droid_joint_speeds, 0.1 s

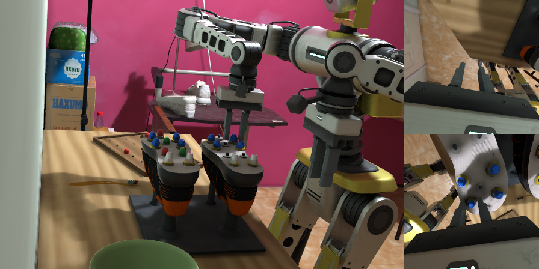R joints 95 26 -97 127 -90 84 -155, 292 -49 990, 0 -1 -100, 97 -24 0, 27. L joints 47 83 -35 123 -87 103 30, 330 359 1047, 0 0 -100, -14 -99 0, 30. Torso joints 458. Base. Camera 892 1043 1350, -41 -87 -28, -91 39 12

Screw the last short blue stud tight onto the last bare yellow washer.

[0.00, 0.00, 0.00, 0.00, 0.00, 0.00, 0.00, 0.75, 0.00, 0.00, 0.00, 0.00, 0.00, 0.00, 0.00, 0.72, 0.000, 0.000, 0.000, 0.00]
